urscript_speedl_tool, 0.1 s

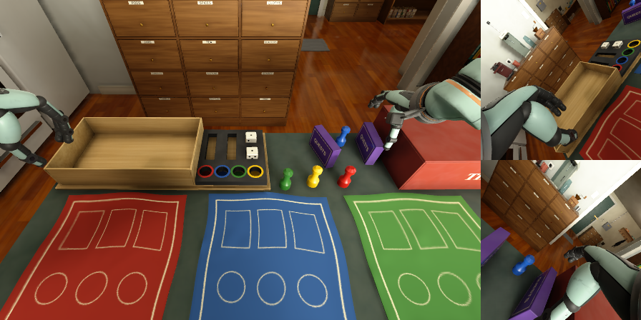R 308 314 383, 1 98 18, 7 -18 98, 81, tips 13 -20 98, 18 98 99, 4 99 100. L -277 228 227, 0 100 0, -18 0 -98, 35, tips 12 -15 104, 18 -63 106, 3 -63 105. Base. Head 0 28. Camera 399, 0 75 66, 100 0 0

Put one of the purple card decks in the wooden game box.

speedl(in_tool([0.000, -0.012, 0.067, 0.00, 0.00, 0.00]), a=5) # right
rq_move(0) # right
set_thumb([0.004, -0.017, -0.003]) # right
set_index([0.005, 0.021, -0.012]) # right
set_middle([0.000, 0.009, 0.004]) # right
speedl(in_tool([0.000, 0.000, 0.000, 0.00, 0.00, 0.00]), a=5) # left
rq_move(144) # left
set_thumb([0.000, 0.000, 0.000]) # left
set_index([0.000, 0.000, 0.000]) # left
set_middle([0.000, 0.000, 0.000]) # left
set_base([0.000, 0.000, 0.00])
set_head([0.00, 0.00])
